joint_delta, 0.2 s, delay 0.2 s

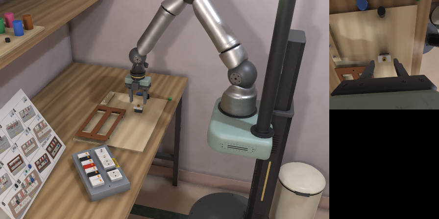R joints 24 36 23 116 -25 32 -74, 494 -45 74, 0 0 -100, -100 1 0, 55. Torso joints 529. Base. Camera 23 1431 996, 19 -83 -53, -97 -24 2

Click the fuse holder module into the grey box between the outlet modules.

R483520482498485482515500
